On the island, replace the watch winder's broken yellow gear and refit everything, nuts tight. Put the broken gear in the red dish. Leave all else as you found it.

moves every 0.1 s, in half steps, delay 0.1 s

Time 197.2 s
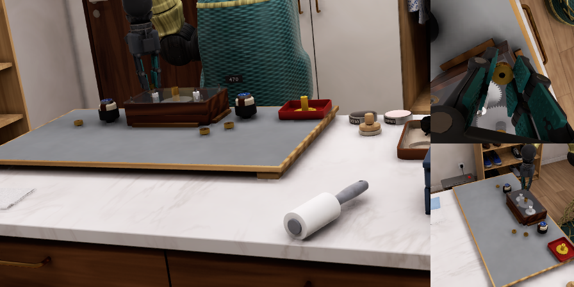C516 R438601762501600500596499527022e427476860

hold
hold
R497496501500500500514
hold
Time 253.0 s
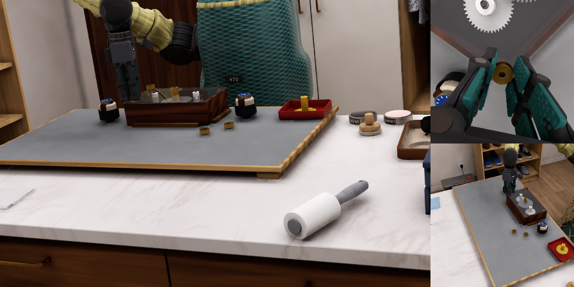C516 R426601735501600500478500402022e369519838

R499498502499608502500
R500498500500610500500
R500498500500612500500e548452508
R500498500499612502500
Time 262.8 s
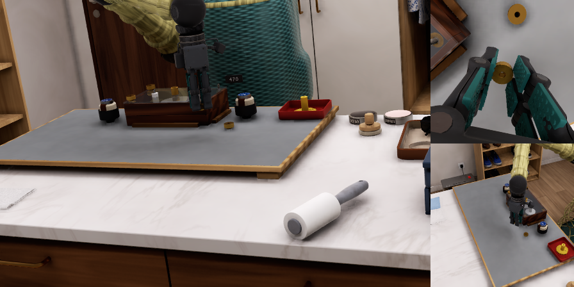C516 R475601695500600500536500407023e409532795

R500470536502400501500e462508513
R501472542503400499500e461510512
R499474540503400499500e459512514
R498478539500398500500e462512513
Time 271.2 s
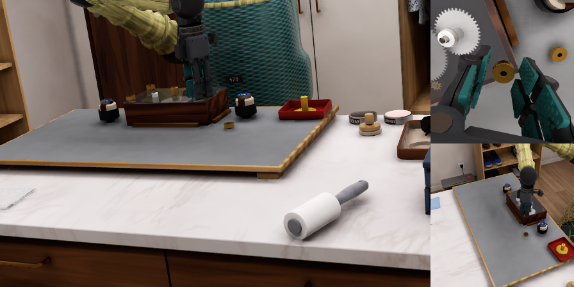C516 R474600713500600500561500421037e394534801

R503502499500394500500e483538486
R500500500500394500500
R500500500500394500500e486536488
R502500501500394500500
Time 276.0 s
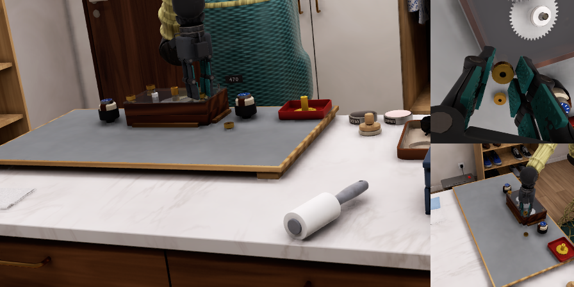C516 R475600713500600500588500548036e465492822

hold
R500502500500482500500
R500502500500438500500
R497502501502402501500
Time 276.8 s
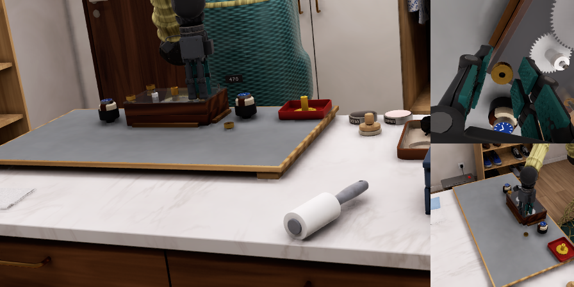C516 R475601713500600500501500600036e441495818

R500500500502388501500
R500500500502388501500e423532482
R502500501500390500500
R498502499501390498500e429540481
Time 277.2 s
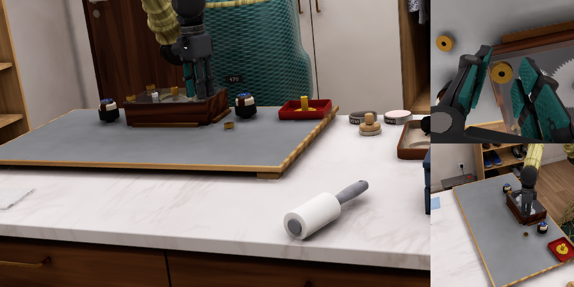C516 R475601713500600500425500566036e425502814

R500500500502388501500e432544479
R501500498502388501500
R502500501500388500500e445544482
R502502501500388500500
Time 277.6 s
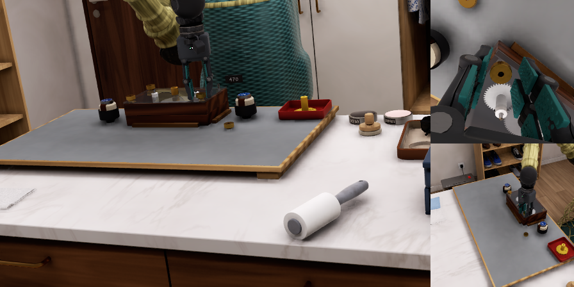C516 R475600713500600500401500486036e411511810

R500502500502388501500e453546480
R500500500502390501500
R502500501500390500500e461546483
R502500501500390500500
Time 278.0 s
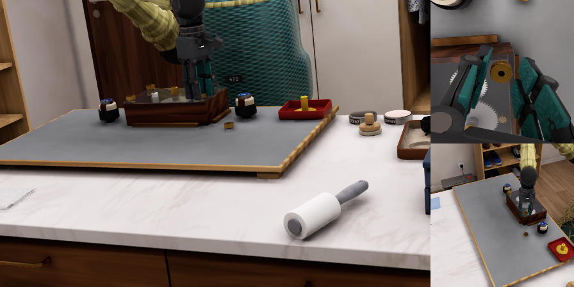C516 R474600713500600500446500416036e402521806

R500502500502392501500e470544484
R502500501502392501500
R502500501500394500500e474540485
R500500500500394500500
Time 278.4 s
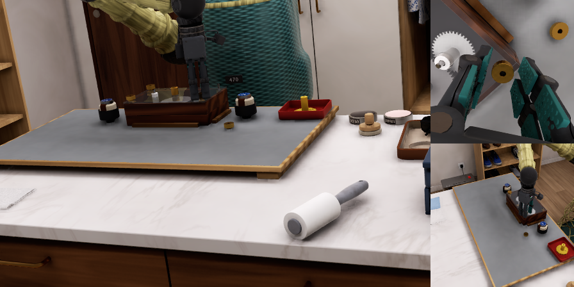C516 R474600713500600500525500403036e395530803

R500502500502394501500e478540485
R502502501502394501500
R503500499501394498500e485538487
R500500500501394498500
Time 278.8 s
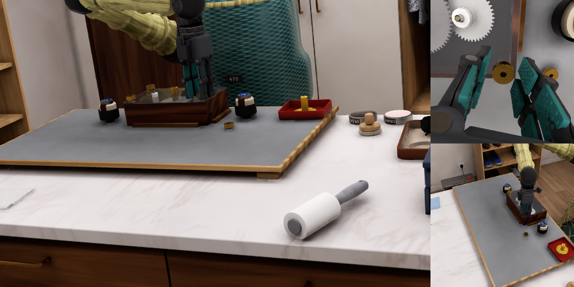C516 R475600713500600500587500452036e392538800

R498500499500396500500e486534488
R502500501500398500500
R502500501500398500500e491532489
R502500501500398500500
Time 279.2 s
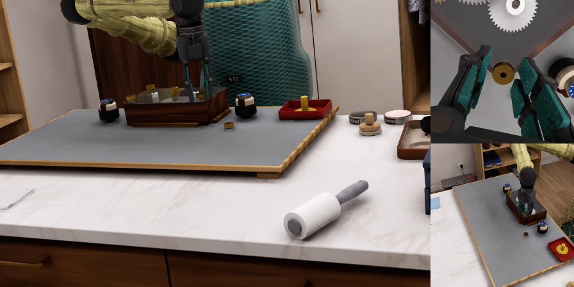C516 R474600713500600500596500528036e389545797

R500500500500422500476e494526491
R502500501500464500500
hold
hold
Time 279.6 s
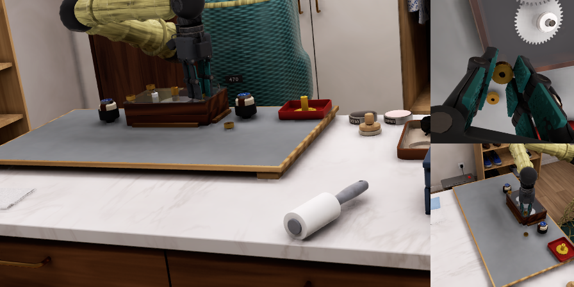C516 R474600713500600500580500560022e388549796

R499500502500524500500
R499500502500564500500
R499500502500594500500e509472508
R499500502502602501500
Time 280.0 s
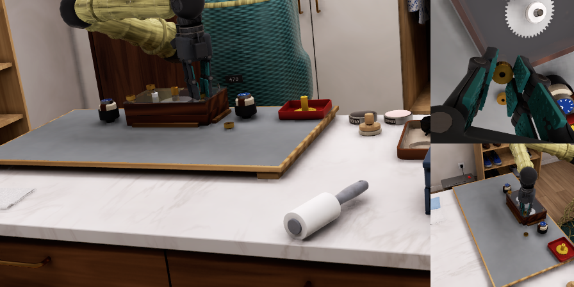C516 R474600713501600500597500523022e389545798

R499500502502604501500e512470508
R499500502500606500500
R499500502500608500500e514466512
R499500502500610500500
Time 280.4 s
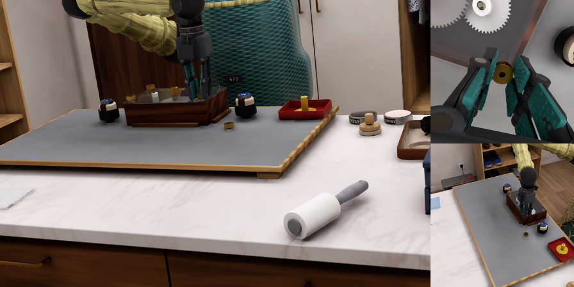C516 R475600713500600500585500447022e391538800

R499500502500610500500e518464512
R499500502500608500500
R499500502500608500500e521462512
R499500502500608500500
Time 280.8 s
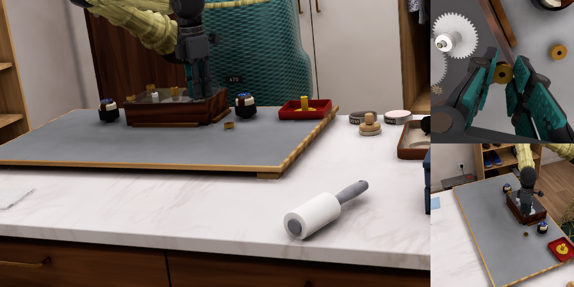C516 R475601713500600500520500402022e395530803

R499500502500610500500e527458513
R499500502500610500500
R499500502500610500500e533458515
R499500502502610501500
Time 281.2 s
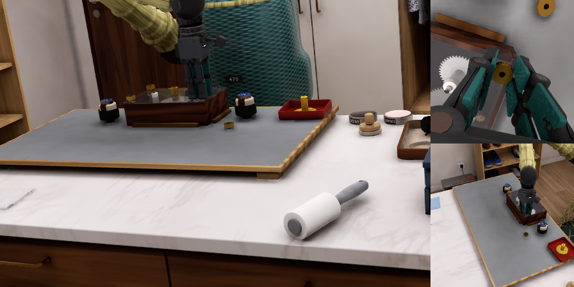C516 R475601713500600500442500419022e402521806

R497500501500612500500e539456517
R499498502500614500500
R499498502500614500500e548454518
R499498502500614500500
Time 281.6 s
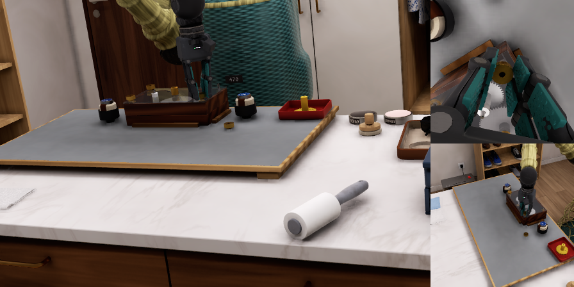C516 R475601713501600500401501490022e411511810

R499498502500614500500e558456518
R499498502500614500500
R499498502500614500500e565460518
R499498502500614500500
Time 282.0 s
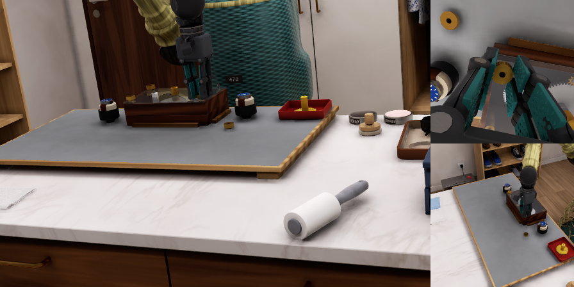C516 R475601713501600500427500569022e424502814

R499498502500614500500e574466519
R500496500500614500500
R499496502500612500500e581472516
R499496502499614502500
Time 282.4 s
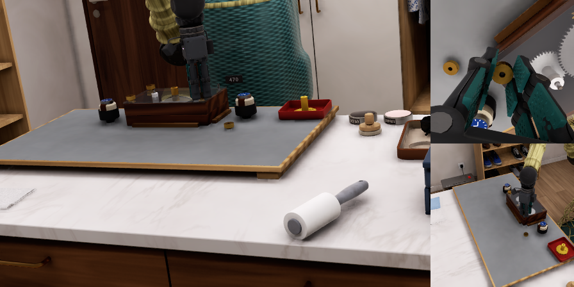C516 R475601713501600500505500600022e440496818

R499496502499612502500e589480514
R500496500501612503500
R500496500500612500500e591492511
R500496500499582502500
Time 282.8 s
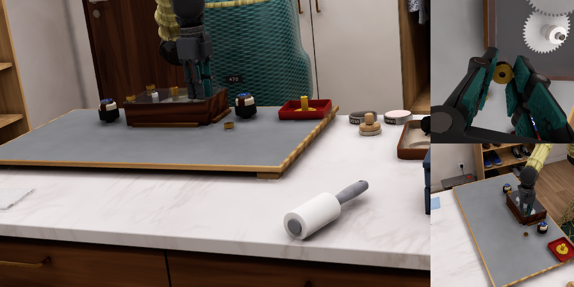C516 R475601713501600500579499562022e459493821

R499494502499536502500
hold
hold
R500494500499500502514
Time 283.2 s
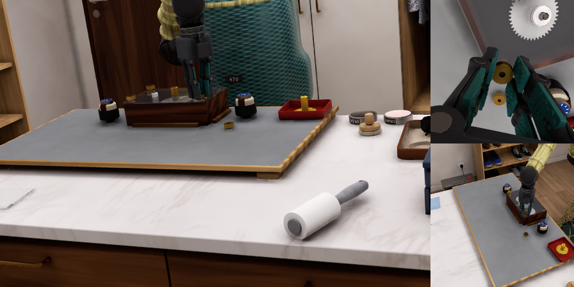C516 R475601713501600500588499548022e463492821

hold
hold
R499502502
R500502500500488500500
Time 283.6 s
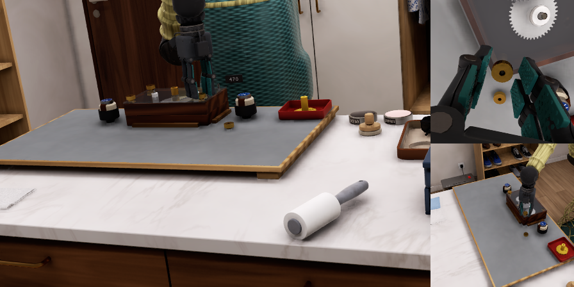C516 R475601713500600500588500548036e464492821

R500500500502448501500e454502493
R500500500502408501500
R497502501500390500500e411510488
R500502500500388500500
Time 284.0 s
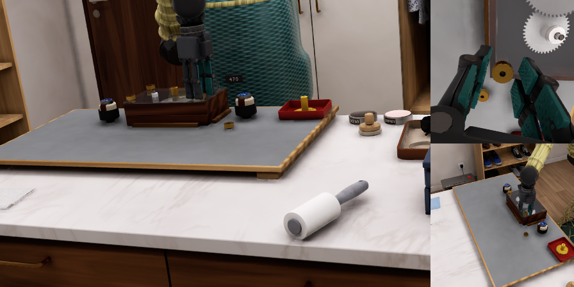C516 R474601713500600500546500589036e450493820

R502500501502388501500e412520484
R500500500502390501500
R498502499503390499500
R500500500501388498500e421534481
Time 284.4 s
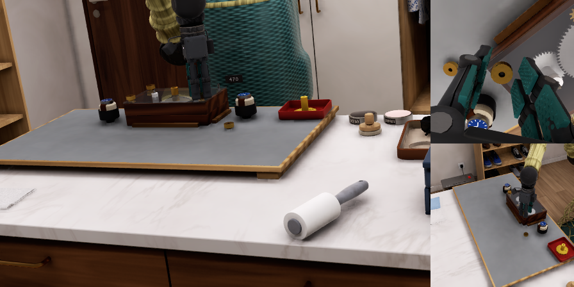C516 R474601713500600500463500593036e432498816

R502500501500390500500e422536483
R500500500500390500500
R500502500502390501500e437542482
R502500501502388501500
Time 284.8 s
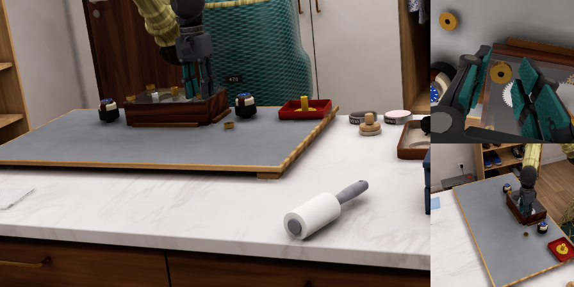C516 R475601713500600500406500533036e417507812

R500500500500388500500e445544482
R500500500500388500500
R500502500502388501500e453546480
R502502501502390501500
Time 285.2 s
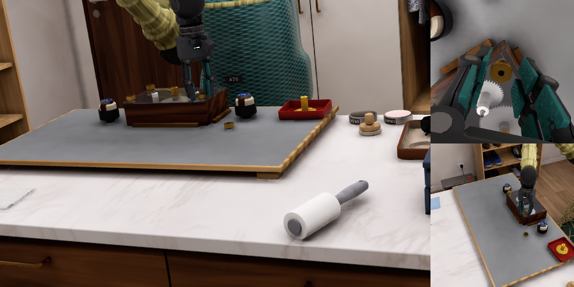C516 R474601713500600500414500450036e406516808

R502502501500392500500e461544483
R502500501500392500500
R500500500500394500500e470544484
R501500498502396501500
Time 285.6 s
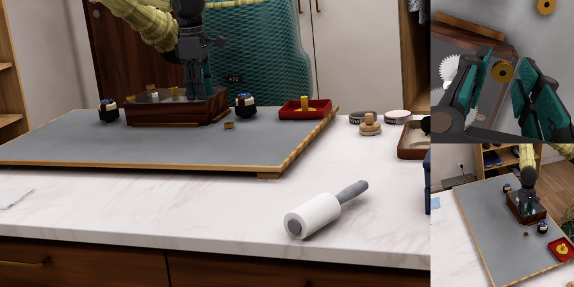C516 R474601713500600499478499402036e398526804

R502500501502394501500e477540484
R502500501500394500500
R500502500501394498500e478540485
R500500500502394501500e481542485
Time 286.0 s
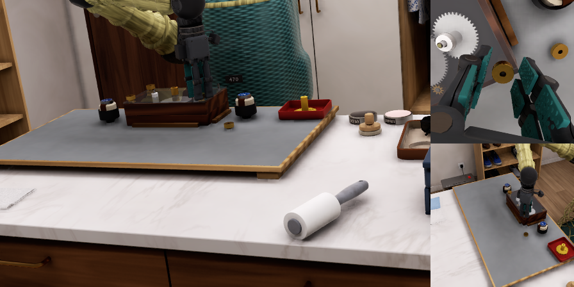C516 R474601713500600500556500417036e393534801

R503502499500394500500
R502502501500392500500e486534488
R499498502500394500500
R500500500500398500500e488534489
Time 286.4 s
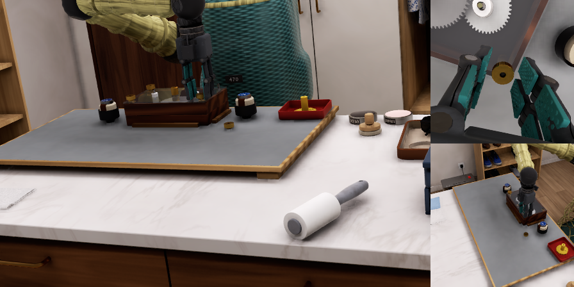C516 R474601713500600500599500484036e390542799

R502500501500400500500
R502502501502398501500e493532488
R502500501502412501476
R501500498500450500500
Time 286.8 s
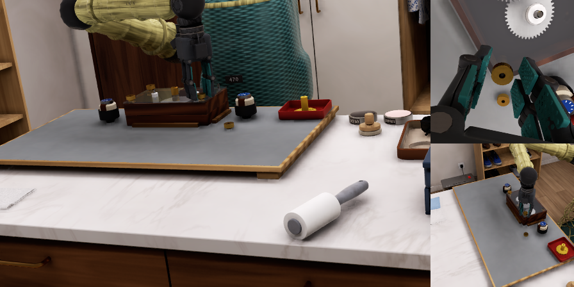C516 R474601713500600500584500554034e388548796

hold
hold
R500500500500514500500
R500500500500552500500e502490504
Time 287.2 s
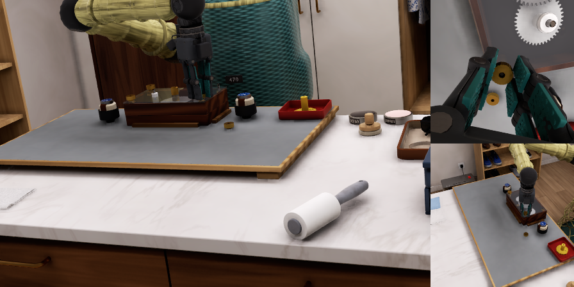C516 R474601713500600500582500557023e388548796

R500500500500586500500
R500500500500600500500e506474509
R500500500500600500500
R500500500500602500500e510468509
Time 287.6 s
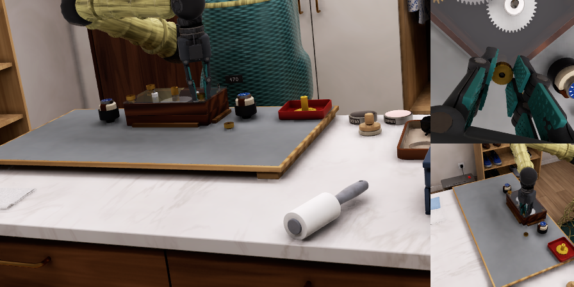C516 R474601713500600500599500490022e390543798

R500500500500604500500
R500500500500606500500e514466512
R499500502499606502500
R497500501499606502500e517464514
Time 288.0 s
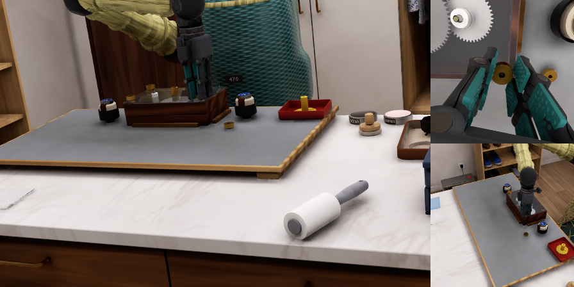C516 R475601713500600500561500421022e393535801

R497498501500606500500
R499498502500608500500e522460515
R499498502499606502500
R499498502499608502500e527460513
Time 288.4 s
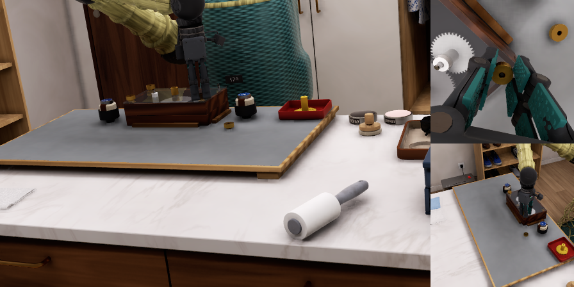C516 R475601713501600500485500401022e398527804

R499498502500610500500
R499498502500610500500e535454516
R499498502502612501500
R499498502502612501500e544454517
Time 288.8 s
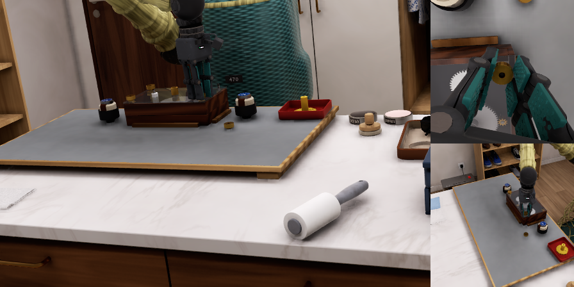C516 R475601713501600500416501446022e405517807

R499498502502612501500
R499498502500612500500e551456517
R499498502499610502500
R499496502499610502500e558458518
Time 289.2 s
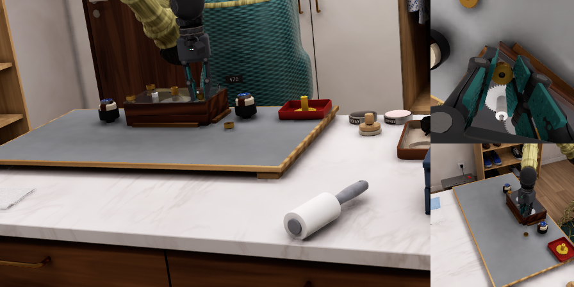C516 R475601713501600500404501528022e415508811

R500496500500612500500
R500496500500612500500
R500496500499612502500e573462518
R500496500499612502500
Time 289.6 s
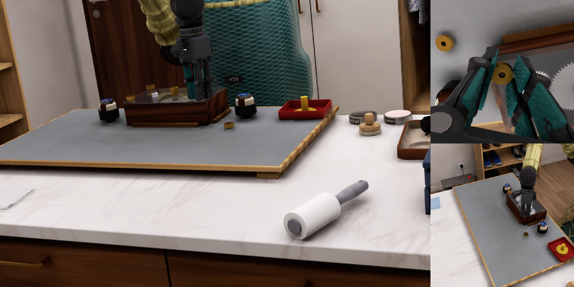C516 R475602713501600500458500591022e429500815

R500496500500612500500
R500496500500610500500e584474515
R500494500499610502500e584480515
R500494500499606502500
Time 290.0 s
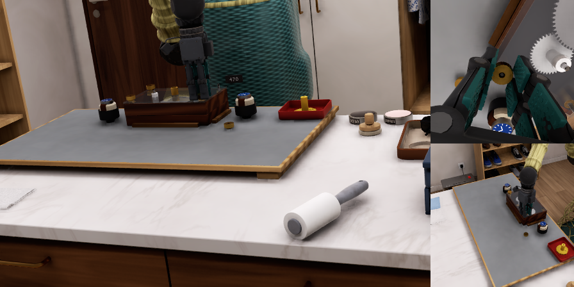C516 R475602713501600500540500592022e447494819

R500494500500592500500
R500494500500574500500e559494506
R500494500499556502500
R500494500499536502500
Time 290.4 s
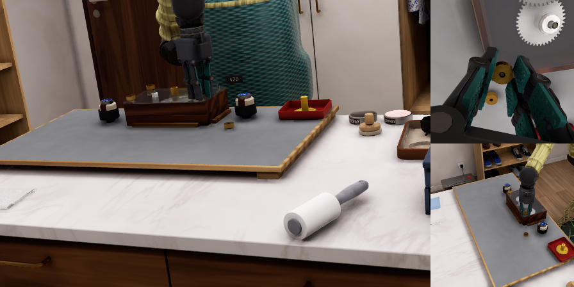C516 R475602713501600500584499555022e460493821

R500494500499518502500
hold
R500494500500502500500
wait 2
R500494500500502500514
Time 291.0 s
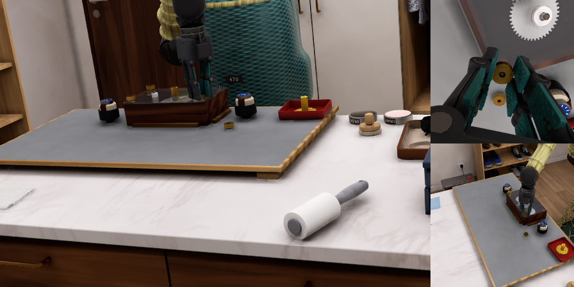C516 R475602713500600500587500549022e462493821

hold
hold
hold
R502504501500478500500
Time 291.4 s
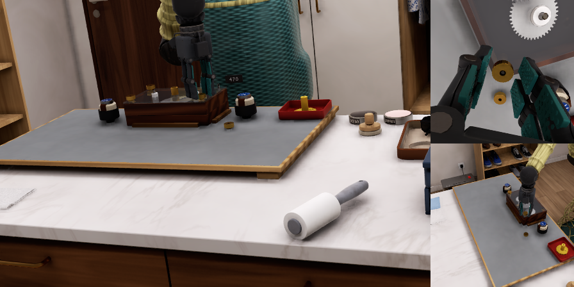C516 R475601713500600500588500548036e462493821

R502502501500434500500e442504492
R499500502502400501500
R496500499502390501500e412512487
R500502500500390500500
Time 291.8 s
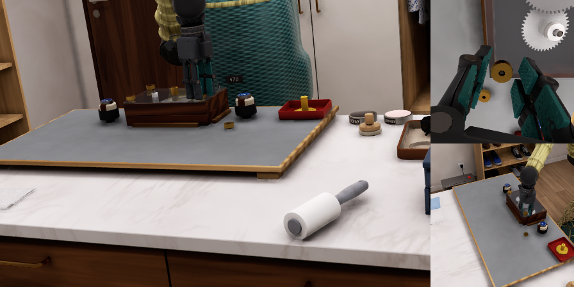C516 R474601713500600500550500587036e447494819

R503500499500390500500e416522485
R500500500502390501500
R500500500502390501500e420530482
R502502501500410500476
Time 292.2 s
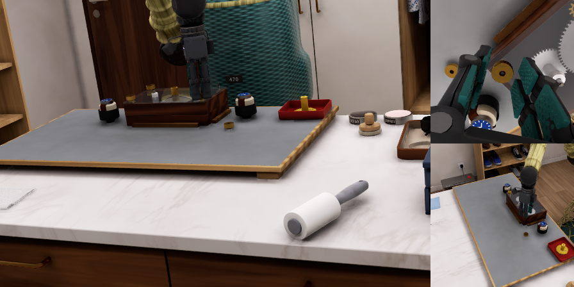C516 R475601713499600500468500595036e430500815

R500502500501456498500
hold
R500498500500500500500
R500498500500514500500
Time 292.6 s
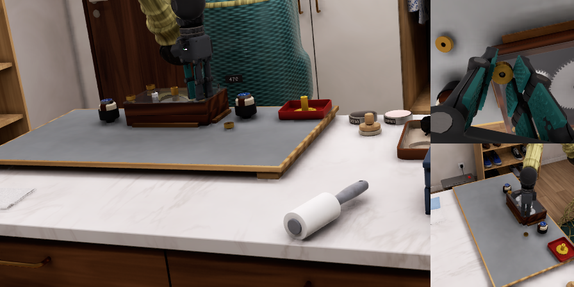C516 R475601713500600500441500580022e426501814

R500498500500542500500
R500498500500550500500
R500498500499530502500
hold
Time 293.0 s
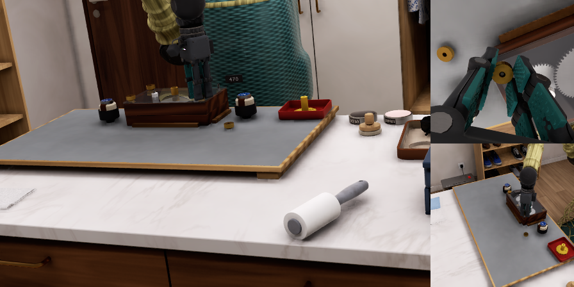C516 R475601713500600500461500592022e431499815

hold
R500498500500504500514
hold
hold
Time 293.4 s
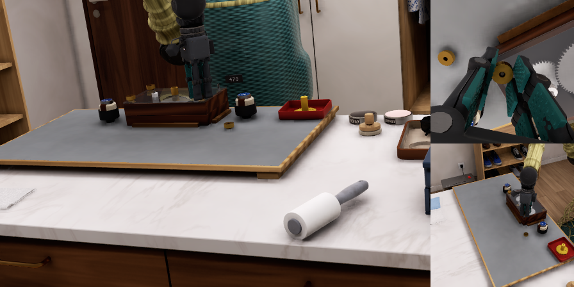C516 R475601713500600500463500593035e431499815

hold
hold
hold
R500488500500472500500e474508499
R502478501500440500503e455516496
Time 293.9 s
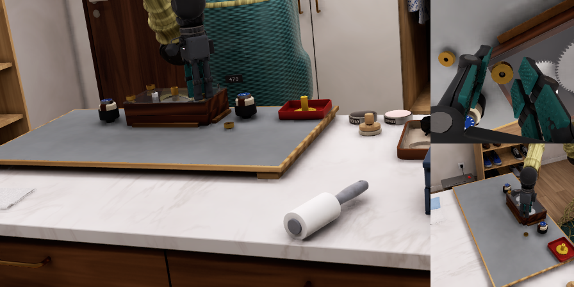C516 R475601713500600500461500592036e429499815

R502472497500416500500e448524491
R508472491500398500500e449532483
R520480477502392501500e460544466
R532490464502390501500e478554451
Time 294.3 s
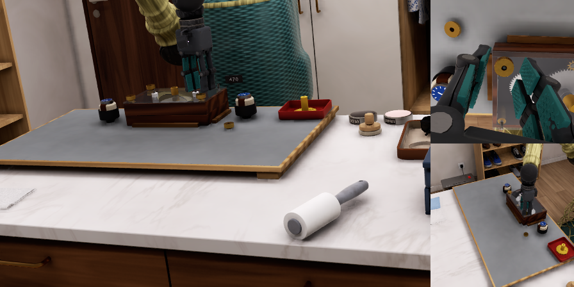C516 R476595711500600500412500547039e419506811

R542506451500390500500e494564441
R546520449500390500500e505570438
R544532453500392500500e510570439
R539542456500394500500e509568443
